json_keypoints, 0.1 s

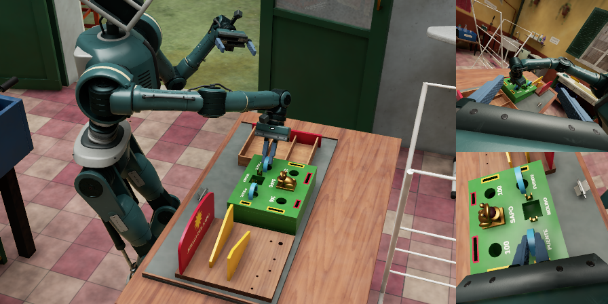R 530 -106 917, -15 -53 -84, -96 28 0, 12. L 410 221 1160, 34 -94 -7, -91 -35 23, 110. Base. Camera 523 -1678 2034, -7 82 -57, 100 8 0
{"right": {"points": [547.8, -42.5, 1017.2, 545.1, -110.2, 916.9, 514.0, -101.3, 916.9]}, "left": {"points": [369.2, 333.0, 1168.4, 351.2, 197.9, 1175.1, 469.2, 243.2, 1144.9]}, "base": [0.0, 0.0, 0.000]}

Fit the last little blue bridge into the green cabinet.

{"right": {"points": [547.8, -42.5, 1016.7, 552.3, -112.3, 916.4, 506.8, -99.2, 916.4]}, "left": {"points": [369.8, 333.0, 1168.2, 351.8, 197.9, 1175.0, 469.8, 243.2, 1144.7]}}
